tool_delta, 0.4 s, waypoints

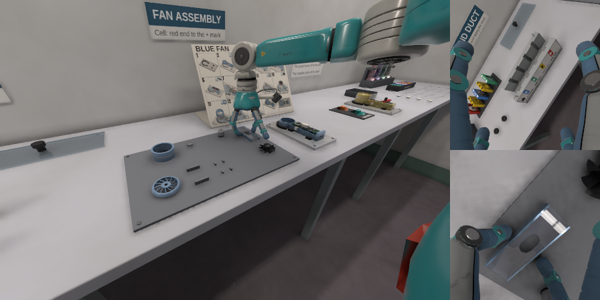R 70 232 497, 5 100 -9, -87 0 -49, 42, tips 0 -28 123, 96 0 109, 0 28 123, -96 0 108. L -411 -122 -168, -14 62 77, 98 -1 19, 126, tips 0 73 123, 73 0 123, 0 -73 123, -73 0 123. Base. Head -38 32. Camera 247, 0 52 85, 100 0 0

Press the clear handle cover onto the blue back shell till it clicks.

R500500503500500500491t500505500i500500500m500496500r500500500 L500500500 B500500500
